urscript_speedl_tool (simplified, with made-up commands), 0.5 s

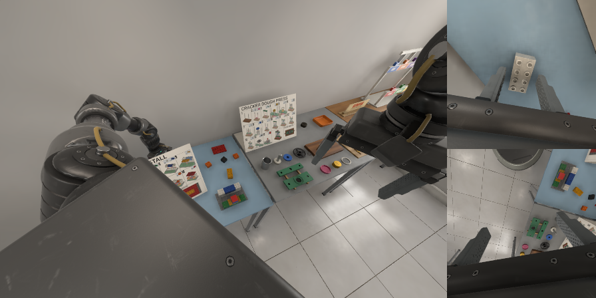R 247 256 151, 0 100 0, -78 0 62, 110. L -386 775 546, 0 100 0, -32 0 -95, 51. Base. Camera 806, 0 77 64, 100 0 0

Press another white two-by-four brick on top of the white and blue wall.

right: speedl(in_tool([0.000, 0.000, 0.000, 0.00, 0.00, 0.00]), a=5)
right: rq_move(0)
left: speedl(in_tool([0.000, -0.001, 0.019, 0.00, 0.00, 0.00]), a=5)
left: rq_move(216)
set_base([0.000, 0.000, 0.000])
